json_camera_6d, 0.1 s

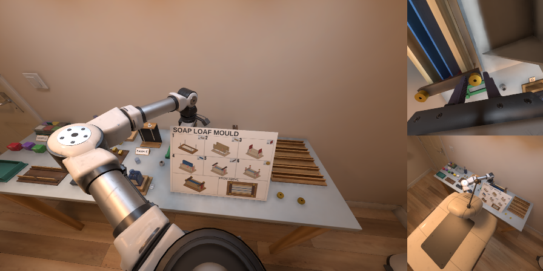R -66 16 709, -1 73 68, -22 67 -71, 36. Base. Camera 1487, 0 -73 -68
{"arm": {"position": [-0.066, 0.016, 0.709], "rotation": [0.976, 0.156, -0.154, -0.219, 0.665, -0.714], "gripper": 0.036}, "base": [0.000, 0.000, 0.000]}

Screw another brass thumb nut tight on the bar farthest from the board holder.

{"arm": {"position": [-0.066, 0.015, 0.708], "rotation": [1.000, 0.002, 0.010, 0.007, 0.682, -0.732], "gripper": 0.000}, "base": [0.000, 0.000, 0.000]}
